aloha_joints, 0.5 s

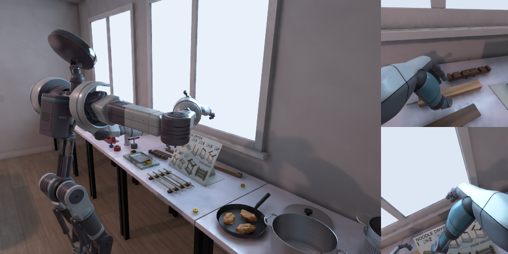R joints 130 98 -118 128 -135 41 -64, 616 -439 1238, 59 58 -56, 70 -71 0, 119, tips 22 -21 148, 30 137 149, 6 137 151. L joints 60 11 -39 54 60 -50 10, 885 -29 864, -14 -50 -86, -97 26 0, 54, tips 22 -21 153, 30 -95 155, 6 -95 154. Torso joints 547. Base. Camera -743 -1215 1577, 82 51 -26, 53 -85 3
[1.045, 0.196, -0.685, 0.949, 1.041, -0.880, 0.177, 0.45, 0.022, -0.021, 0.153, 0.030, -0.095, 0.155, 0.006, -0.095, 0.154, 2.271, 1.710, -2.059, 2.238, -2.356, 0.707, -1.115, 1.00, 0.022, -0.021, 0.148, 0.030, 0.137, 0.149, 0.006, 0.137, 0.151, 0.547, 0.000, 0.000, 0.000]

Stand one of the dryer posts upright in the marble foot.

[1.032, 0.159, -0.684, 0.875, 1.047, -0.828, 0.124, 0.45, 0.022, -0.020, 0.154, 0.030, -0.095, 0.155, 0.006, -0.095, 0.154, 2.271, 1.710, -2.059, 2.238, -2.355, 0.707, -1.115, 1.00, 0.022, -0.021, 0.148, 0.030, 0.137, 0.149, 0.006, 0.137, 0.151, 0.547, 0.000, 0.000, 0.000]
